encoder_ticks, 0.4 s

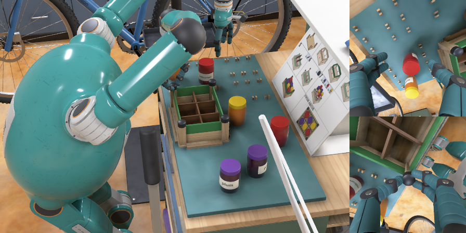R joints 151 28 -95 105 -54 68 67, 316 101 992, -1 0 -100, -86 -50 1, 15, tips 0 -16 144, 12 15 146, -12 16 146. L joints 130 74 -87 96 -67 94 -69, 506 223 1047, 0 0 -100, -50 -87 0, 77, tips 0 47 145, 12 -46 146, -12 -46 147. Torso joints 412. Base. Camera 178 -1278 1935, 8 78 -62, 99 -13 -4
3762,2372,965,3245,1432,2819,2807,15,0,-16,144,12,15,146,-12,16,146,3522,2884,1062,3145,1280,3122,1263,77,0,47,145,12,-46,146,-12,-46,147,412,0,0,2048

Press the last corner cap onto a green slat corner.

3756,2367,959,3250,1424,2809,2812,0,0,9,132,12,-6,137,-12,-6,136,3522,2884,1062,3144,1280,3122,1262,77,0,48,145,12,-47,146,-12,-47,146,412,0,0,2048
